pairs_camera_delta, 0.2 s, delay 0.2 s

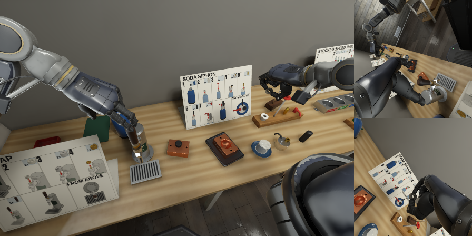R 320 -92 545, 11 38 92, -54 -75 38, 8, tips 18 30 107, 18 62 108, 6 45 64, -10 42 58, -22 41 52. L -176 8 423, 2 49 87, -96 -23 15, 96, tips 15 12 123, 23 -106 124, 6 -106 125, -10 -40 67, -21 -39 60. Base. Head -17 49. Camera 726, 0 -66 -75

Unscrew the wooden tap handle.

R: position x=-1 y=+0 z=+0 rotation rx=+0.0 ry=+0.1 rz=-0.1 grip=-4 thumb thumb_x=+0 thumb_y=+1 thumb_z=-1 index index_x=+1 index_y=-4 index_z=-2 ring ring_x=+0 ring_y=+0 ring_z=+0 little little_x=+1 little_y=-1 little_z=+1 | L: position x=-1 y=+0 z=+0 rotation rx=+0.0 ry=+0.1 rz=-0.1 thumb thumb_x=+0 thumb_y=+0 thumb_z=+0 index index_x=+0 index_y=+0 index_z=+0 middle middle_x=+0 middle_y=+0 middle_z=+0 ring ring_x=+0 ring_y=+0 ring_z=+0 little little_x=+0 little_y=+0 little_z=+0 | base forward=-7 left=-5 turn_left=-2.7 | head pan=+0.1 tilt=-0.1
